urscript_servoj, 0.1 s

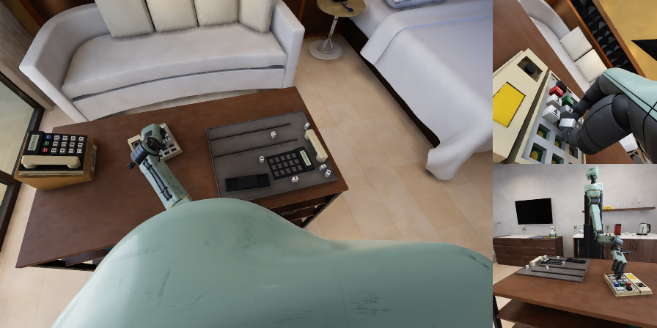R joints -19 22 73 -31 -48 20, 765 150 844, 30 -24 -92, 95 11 28, 3, tips 21 40 148, 22 70 149, 8 54 76, -14 51 67. Torso joints 683. Base. Head -20 60. Camera 92 -23 1646, 46 -17 -87, -35 -94 0
servoj([-0.3315, 0.3811, 1.2799, -0.5413, -0.8320, 0.3534])
rq_move(249)
set_thumb([0.021, 0.040, 0.148])
set_index([0.022, 0.070, 0.149])
set_middle([0.008, 0.054, 0.076])
set_ring([-0.014, 0.051, 0.067])
set_torso([0.683])
set_base([0.000, 0.000, 0.0000])
set_head([-0.3531, 1.0550])

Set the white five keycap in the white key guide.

servoj([-0.3583, 0.4105, 1.2327, -0.6152, -0.8735, 0.3649])
rq_move(255)
set_thumb([0.022, 0.051, 0.145])
set_index([0.023, 0.060, 0.146])
set_ring([-0.013, 0.051, 0.068])
set_base([0.000, 0.000, -0.0001])
